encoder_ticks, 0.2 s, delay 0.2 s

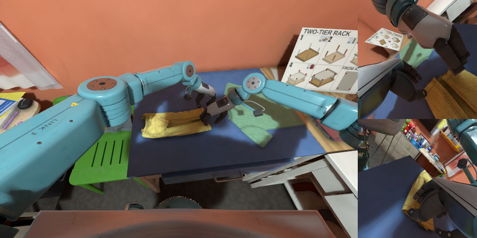R joints 74 45 -80 91 108 -59 -64, 472 -143 837, 0 6 -100, -12 99 6, 28, tips 15 25 124, 21 68 125, 4 69 125. L joints 85 -10 -95 36 110 -47 -45, 572 -124 837, 0 -2 -100, -19 98 -2, 29, tips 15 -25 124, 21 -69 125, 4 -69 126. Torso joints 271. Base. Head 0 55. Camera 155 0 1314, 57 0 -82, 0 -100 0
2886,2559,1136,3083,3272,1372,1325,28,15,25,124,21,68,125,4,69,125,3013,1939,972,2454,3299,1512,1535,29,15,-25,124,21,-69,125,4,-69,126,271,0,0,2048,2047,2673

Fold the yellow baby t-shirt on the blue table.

2848,2539,1127,3040,3266,1399,1282,32,15,23,124,21,70,125,4,71,125,2981,1851,889,2276,3444,1516,1402,37,15,-21,124,21,-73,125,4,-73,126,272,0,0,2048,2047,2673
